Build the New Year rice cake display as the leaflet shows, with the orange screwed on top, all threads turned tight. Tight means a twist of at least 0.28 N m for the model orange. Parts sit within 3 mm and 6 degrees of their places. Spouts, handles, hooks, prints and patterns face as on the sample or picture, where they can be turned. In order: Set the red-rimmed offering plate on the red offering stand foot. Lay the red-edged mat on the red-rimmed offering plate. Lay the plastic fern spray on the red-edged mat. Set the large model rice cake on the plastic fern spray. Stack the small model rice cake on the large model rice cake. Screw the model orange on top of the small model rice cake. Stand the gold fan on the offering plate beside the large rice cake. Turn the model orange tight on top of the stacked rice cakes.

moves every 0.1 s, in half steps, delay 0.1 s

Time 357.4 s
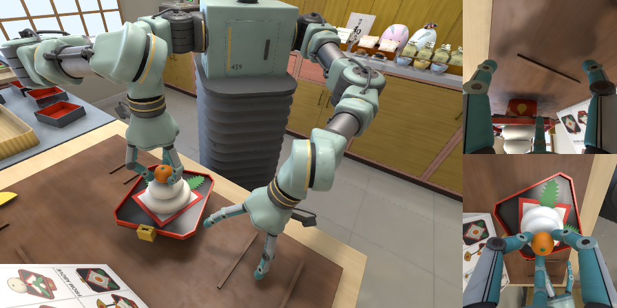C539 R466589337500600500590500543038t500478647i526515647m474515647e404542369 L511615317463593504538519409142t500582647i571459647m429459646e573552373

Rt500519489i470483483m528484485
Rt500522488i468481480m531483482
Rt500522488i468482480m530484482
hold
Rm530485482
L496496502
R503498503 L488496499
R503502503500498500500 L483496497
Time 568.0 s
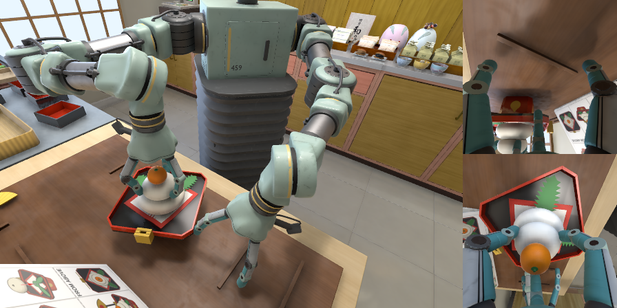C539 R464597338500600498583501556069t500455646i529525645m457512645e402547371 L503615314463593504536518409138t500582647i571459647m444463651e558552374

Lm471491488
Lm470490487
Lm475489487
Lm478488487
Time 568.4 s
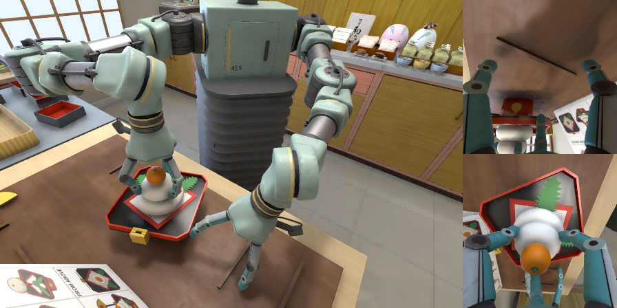C539 R463597337500600498586501550069t500455646i529525645m457512646e402547371 L504615313463593504536518409142t500582647i571459647m430464648e558552374

Lm480488488
Lm481488488
R506498504502498499500 L498492510m482488488
R506496504504502498500i464473478m549482476 L502492510501498502500m483488488
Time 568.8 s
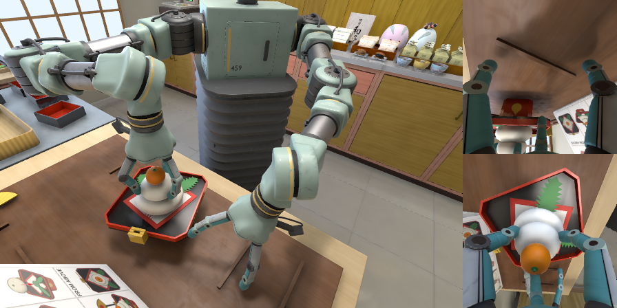C539 R463597338500600498586501550069t500455646i529525645m457512646e402547371 L504616313464593504537518409142t500582647i571459647m426463646e558552374

R508496503504506498500 L507492510m484487489
R509494505504510498500 L510492511
R514494507502512499500 L511494510m490490492
R518494511502516499500 L512494512m493491494
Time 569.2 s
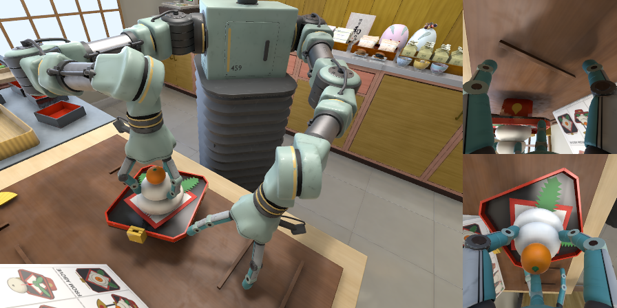C539 R463597338500600500589500546069t500456646i530524646m457513646e402547371 L505615313463593504538518409142t500582647i571459647m419458642e560552373

R525494515500516500500i462474477m548480476 L514496511m497493496
R525496517500520500500 L518496509m511504507
R528494518500520500500i461475476m547478476 L513496509m515508509
R528494518502522499500 L510496508m513508508
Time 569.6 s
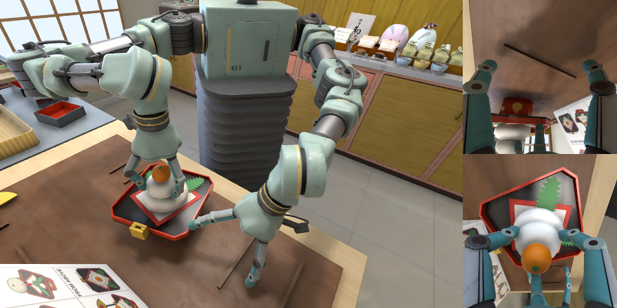C539 R466597340500600499593500537069t500456646i530524646m458514646e403548370 L507615314463593504537519409142t500582647i571459647m419453641e564552373

R525496517502520499500 L504496509
R523496516502520499500 L501498511
R517496514500516500500 L496498511
R514498511i461476476m547478476 L492498512
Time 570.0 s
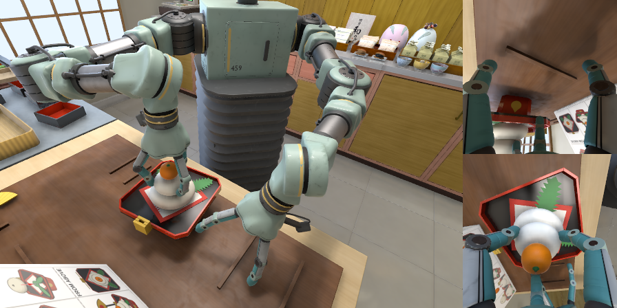C539 R470597342500600500597500525069t500456646i530525646m457513646e406549368 L507615315463593504537519409142t500582647i571459647m428459647e566552373

R510498507500506500500
L495496509
R503498503
hold
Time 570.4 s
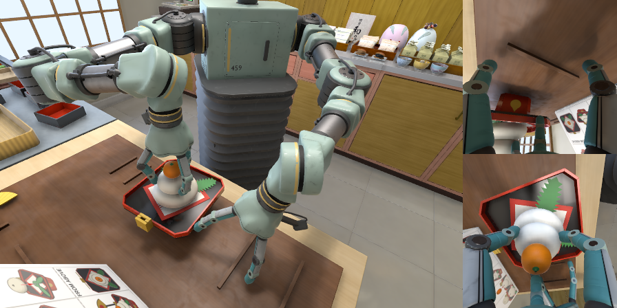C539 R471597342500600499598500522069t500456646i529526645m457513646e407550367 L506615315463593504537519409142t500582647i571459647m429460647e566552373

hold
Rm547477476
hold
L501498506m500498499
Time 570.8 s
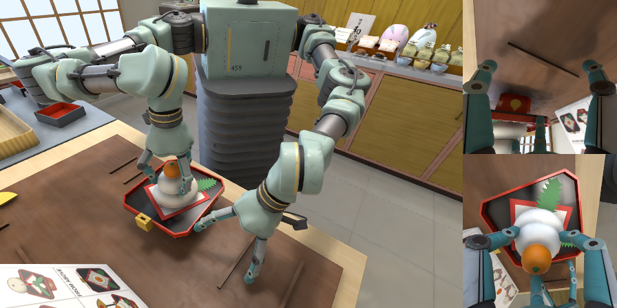C539 R471597342500600499598500522069t500456646i529526645m456513646e407550367 L506615315463593504537519409142t500582647i571459647m429460647e566552373

hold
hold
Lm499497499
hold
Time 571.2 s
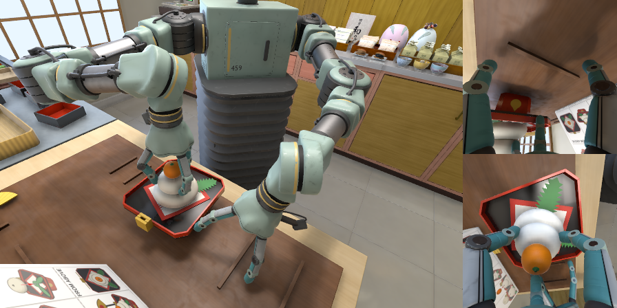C539 R471597342500600499598500522069t500456646i529526645m456513646e407550367 L506615316463593504538519409142t500582647i571459647m430460647e566552373

Ri461476477m547476476
Lm498497499
hold
hold
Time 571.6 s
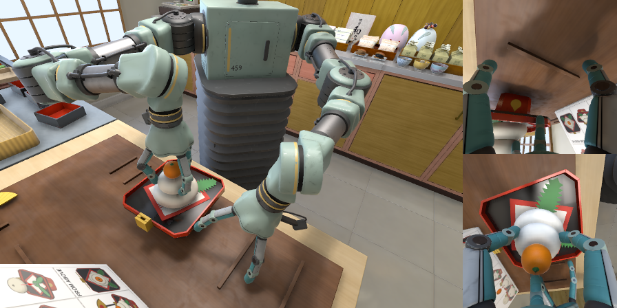C539 R471597342500600499598500522069t500457646i528526645m456513646e407550367 L506615316463593504538519409142t500582647i571459647m429460647e566552373

R501502502502496499500 L499496507m498497499
R501504502502490499500 L497496508
R501506502502480499500 L495496509m499496499
R501508502500470500500 Lm498495498
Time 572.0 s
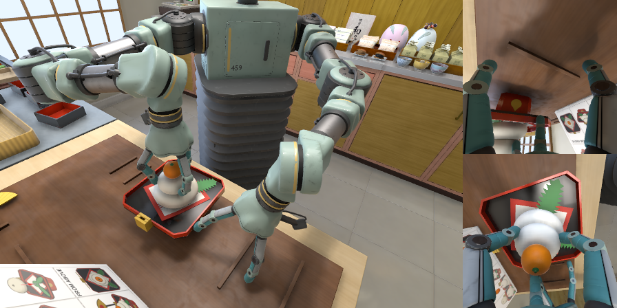C539 R471597343500600500597500524070t500457646i527527645m455512645e407550367 L506615316463593504538519409142t500582647i571459647m429461647e566552373

R503508501500460500500 L495498509
R502508499502452499500t500537487i467473478m551481476 L493498510
R504508498502448499500 L491500509m496493497
R505506497502444499500i472471481m554485477 L489500510500502500500m494492497
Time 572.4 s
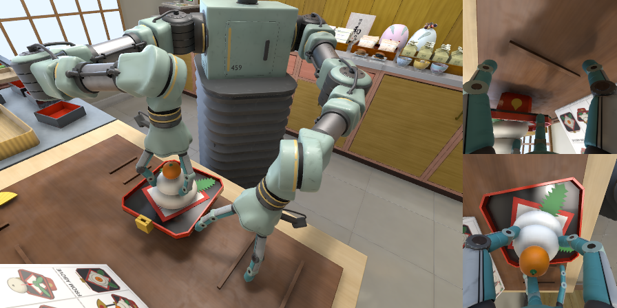C539 R470597343499600499591501542070t500456646i521529644m451507644e406549368 L506614316462593503538519409142t500582647i571459647m433463648e566552373

R506506499502442499500i474470481m556487477 Lm491490495
R509506500503442497500t500538486i475467480m558491477 Lm488489494
R510506502503450497500 Lm485488493
R513506505503458497500 Lm481488492
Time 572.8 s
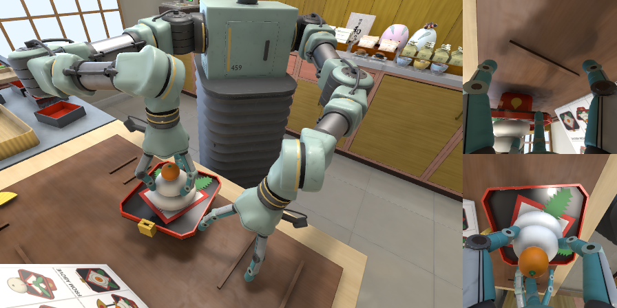C539 R469597342499600499578502563071t500456646i518531643m449503644e405547368 L506614316461592503538519409140t500582647i571459647m440462650e567552373

R514506507503464497500 Lm478488491
R515506509504464498500 Lm475487489
R501498502500502500500 L502498504500500500500m472487487
R502498504 Lm470486485
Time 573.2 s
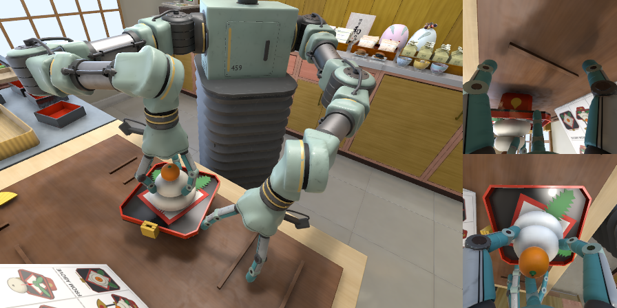C539 R469597341499600498571502570071t500456646i517532643m449502644e405546368 L507614316461592503537519409139t500582647i571459647m443460651e568552373

Lm468486484
Ri474466480m556491478 Lm470488483
Lm473490484
L491492509m474491484
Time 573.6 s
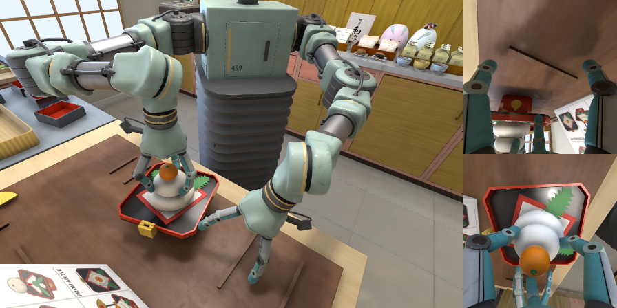C539 R468597341499600498576502564071t500456646i520531643m451504644e405546369 L508614315461592503538519409142t500582647i571459647m431458647e569553373

hold
hold
R509496505502502499500t500533489i475471484m550487480 L493494508500500500500
R509494505504516498500t500514498i488489496m522495497 L494496507501502497500
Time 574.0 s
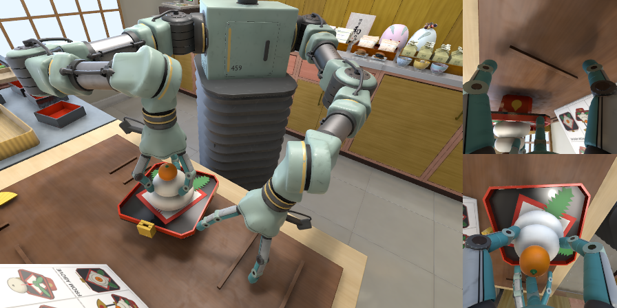C539 R468597341499600498577502564071t500456646i520531643m451504644e404546369 L508614315461592503538519409142t500582647i571459647m427459646e569552373

R508492503503526497500t500499500i500500501m500500501 L495498509m480489486
R507492501503530497500t500498500i501501500m499501500 L497500508
R506494499503522497500t500498500i502501500m497502500 Lm491491492
R504494500t500498499i502502499m497501499 Lm513505508
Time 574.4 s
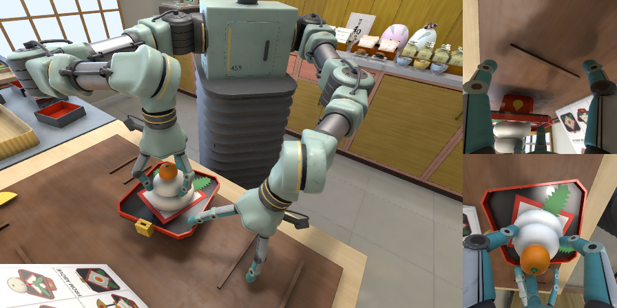C539 R469597341500600500585500552076t500453646i522533644m449505645e405547369 L507614316463593504537519409142t500582647i571459647m409450634e568552373

R504496500t500496500i514501501m500509501 Lm519509512
Ri515498502m504509502 Lm517508510
R503498501t500498501i514495502m507512502 Lm513506507
R502498499t500501501i508494501 L503500505499500498500m514507507
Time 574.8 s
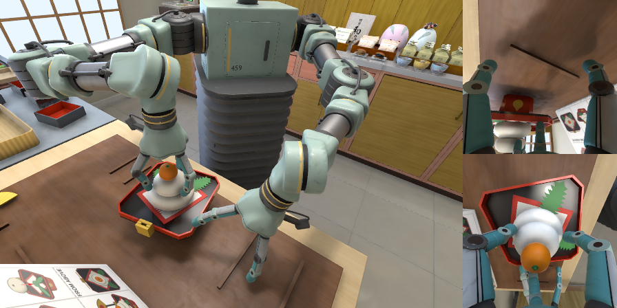C539 R469596341501600501587499549083t500449646i535532646m451514646e405547368 L507614316462592504537519409142t500582647i571459647m420454641e568552373

Ri505494501m505508501 Lm514507507
R504498498i503496500m504506500 Lm515508507
Ri502498500 Lm516509507
R504498498 Lm517509508
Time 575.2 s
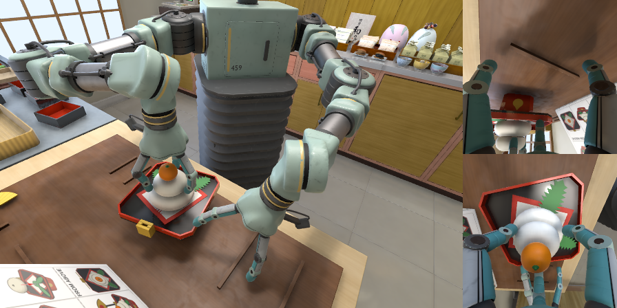C539 R469597341501600501587499550082t500451647i541525646m457523647e405547368 L507614316461592504537519409142t500582647i571459647m423455643e568552373

Lm516508507
R502496499 Lm514507506
hold
Lm514507505
hold
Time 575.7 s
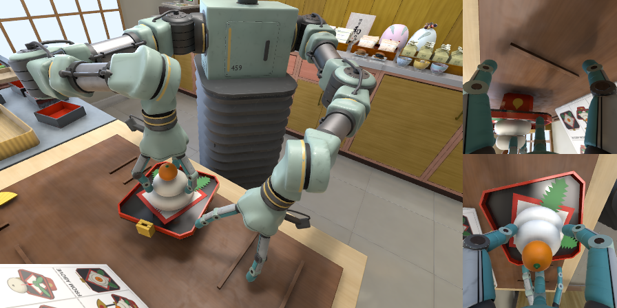C539 R470596340501600501587499550082t500451647i542525646m458524646e406547368 L507614316461592504537520409142t500582647i571459647m427458646e568552373

Lm514508505
Lm514508505
Lm515508505
R501492502500508500500t500508500i493495500m507496500
R500480500500520500500t500512500i490493500m511494500
R500466500500552500500t500500499i490494500
R501458502501592502500t500506499i493496499m508495499 Lm515508505
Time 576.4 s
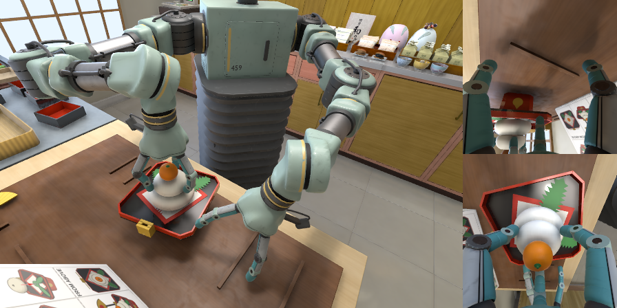C539 R469596340501600501589499546072t500455647i537522647m462522647e406547368 L507613316460592504537520409142t500582647i571459647m428459646e568552373

R501458502501626502500t500516496i481490494m519487494
R502468504501644502500t500519496i482490494m518489494
R501480502500640500500t500517496i483490494m517490494
R501488502500612500500t500497503i509505504m493504503
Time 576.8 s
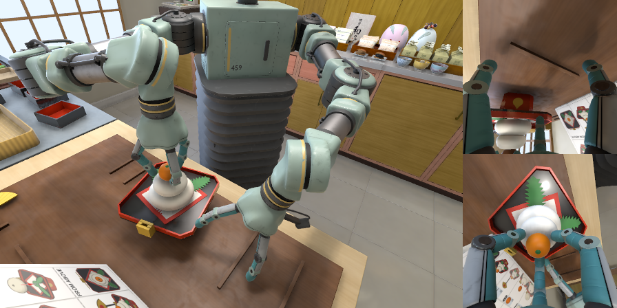C539 R469590340500600501599500490039t500469644i522513643m477513643e407547367 L507613316460592504537520409142t500582647i571459647m428459646e568552373

R501492502500568500500t500494503i512508505m490503503 Lm516509505
Rt500493504i513510505m487502504
Rt500497501i505504502m494502502
Ri500500499m499500500
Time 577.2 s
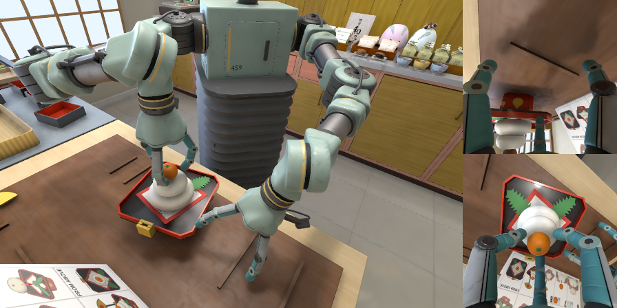C539 R469589340501600501583500444053t500465647i530517647m470517647e408550367 L507613316460592504537520409142t500582647i571459647m429459646e569552373

R501498502t500501499i498499499m502500499
L502498504500500500500
hold
hold
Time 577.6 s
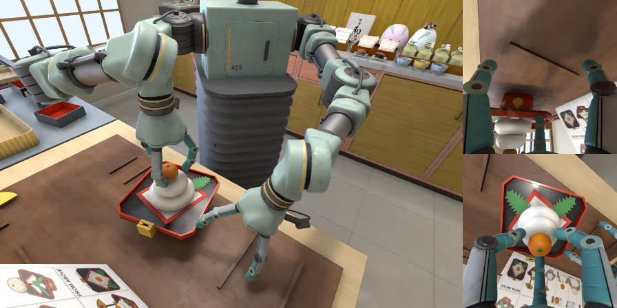C539 R469589340501600501583500443054t500465647i530518647m470518647e408550367 L507613316459591504536520409142t500582647i571459647m431460647e569552373

Lm512507504
Lm510507504
Lm509506504
Rt500503500i497498500m503498500 Lm508506503
R500498500498504501500t500505500i496497500m504498500 L502504504
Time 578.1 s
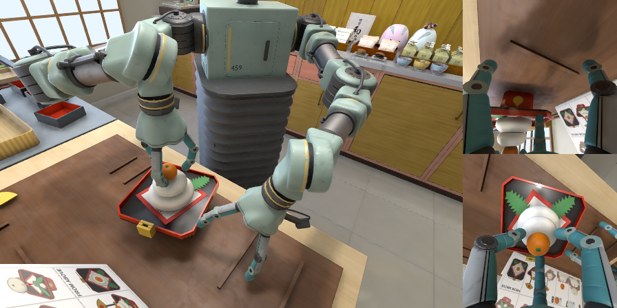C539 R469589340500600501583500444054t500465647i530518647m470518646e408550367 L507613316459591504536521409142t500582647i571459647m433460648e569552373

R498498501498508501500t500505500i496497500m504498500 L500504504m507505503
R498498501498510501500t500505500i496498500m504498500 Lm506505502
R498496501500510500500t500505500i496498500m504498500 Lm505505502
R501496502t500505500i496498500m504497500 Lm505504502
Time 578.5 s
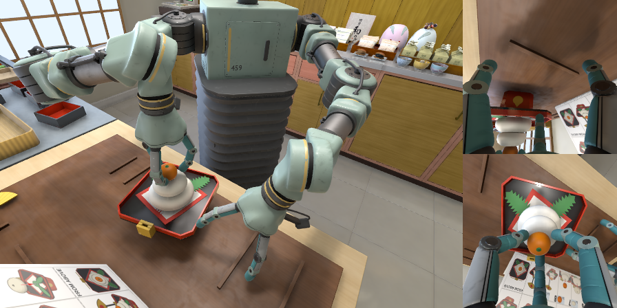C539 R469589340500600500580500440042t500472647i526515647m474515646e408550367 L506613316459591504536521409142t500582647i571459647m433461648e569552373

R501496502500504500500t500501500i496498500m504497500 Lm504504502
Ri496498500m499500500 Lm504503502
Ri496497500m499500500 Lm504503501
Rt500514495i486492493m516491493 Lm504502501
Rt500525489i474485484m530483483 Lm504502501
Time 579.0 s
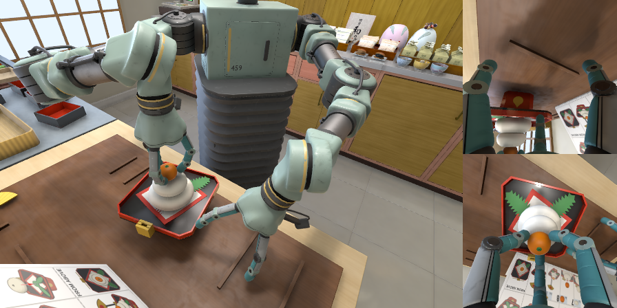C539 R469589340500600500579500439038t500472647i522512647m475514647e408550367 L506613316459591504536521409142t500582647i571459647m431461648e569552373

Rt500528486i471483480m532481480
Rt500528485i470482479m533481478 Lm504501501
Rt500531483i467480475m536479474 Lm503501501
Rt500533480i464479471m539477470
Rt500534479i463478469m540476468
Lm502500501
Rm540475468 L503496505
R503498501 L506490504
L512486501
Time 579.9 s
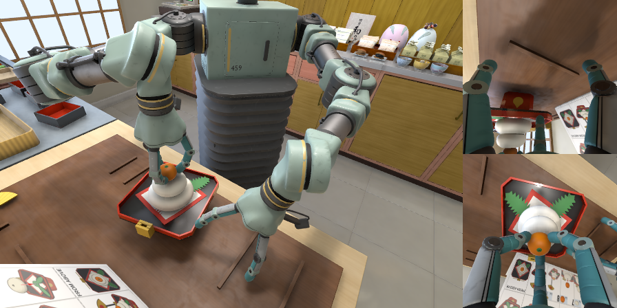C539 R469589340500600500579500438033t500476646i520512645m478514646e407550367 L506613316460591504537520409142t500582647i571459647m430460647e569552373

Rt500532481i465478472m538476470 L519490498m501500501
Rt500527486i470481479m533479478 L520498500m498499499
Rt500525488i473483482m530480481 L514508502
R502498504 L505510506m498499499
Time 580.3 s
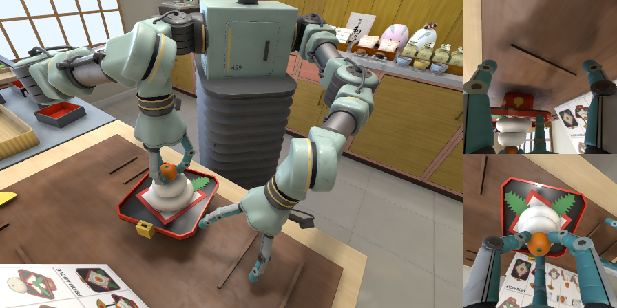C539 R469589339500600500579500439033t500475646i520512646m477514646e408550367 L509612315460592504537520409142t500582647i571459647m431460647e569551373

L495508509
L490504511
L487500510
L489498510
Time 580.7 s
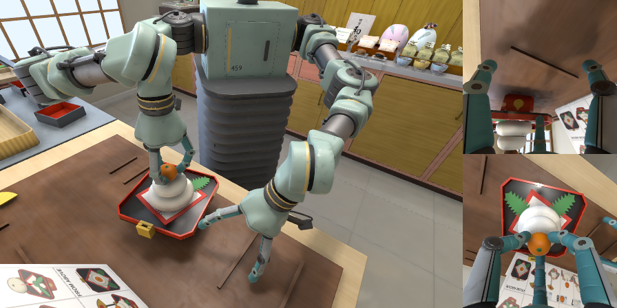C539 R469589339500600500579500439034t500475646i520512646m477514646e408550367 L508614316460592504537520409142t500582647i571459647m429459647e570553373

hold
hold
Rt500527486i471482480m532479478
Rt500530483i468480476m535477474 Lm498498499
Rt500533481i465478472m538476470
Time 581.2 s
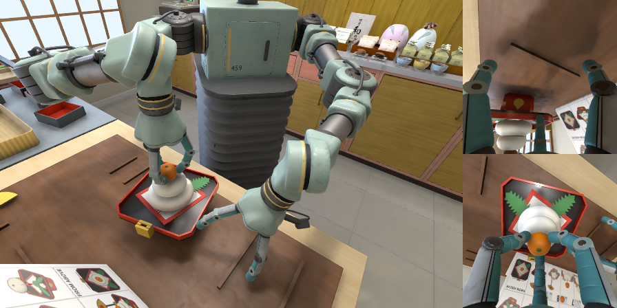C539 R469589339500600500579500439034t500475646i520512645m477513646e408550367 L507614316460592504537520409142t500582647i571459647m430461647e569553373

Rt500535480i463477470m540475468 L503498505m498497498
Rt500534479 L505498502498500496500
L511498499499500494500m498496498
L513502499m498496499
L509506500m499498500
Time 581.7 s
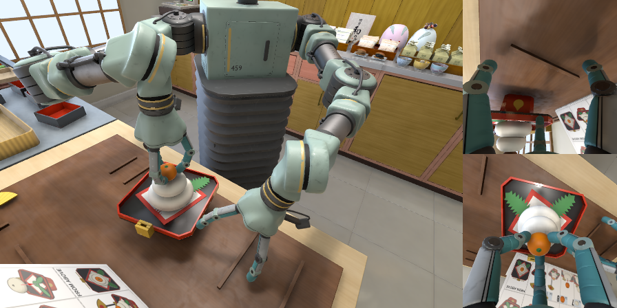C539 R469589340500600500579500438033t500475646i519512645m477513646e408550367 L508614316462592504537519409142t500582647i571459647m429458646e569552373

L502508504m500501501
Rt500532482i466478473m538475470 L496504506m501502501
Rt500527486i471481480m532478477 L494500507
Rt500525488i474483483m530479481
